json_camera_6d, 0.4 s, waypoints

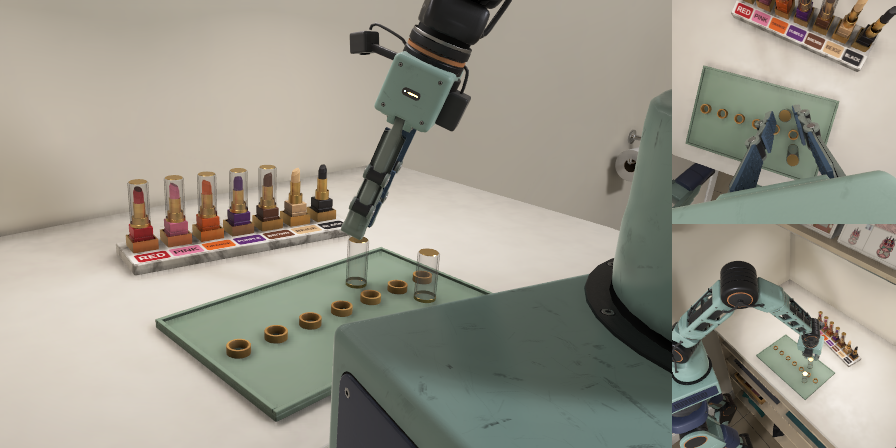R 31 -13 731, -37 84 41, 30 -31 90, 32. Camera 328, 4 -94 -34
{"arm": {"position": [0.031, -0.013, 0.731], "rotation": [-0.880, -0.454, 0.140, 0.304, -0.310, 0.901], "gripper": 0.032}}

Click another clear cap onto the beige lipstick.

{"arm": {"position": [0.030, 0.015, 0.742], "rotation": [-0.880, -0.454, 0.140, 0.304, -0.310, 0.901], "gripper": 0.032}}
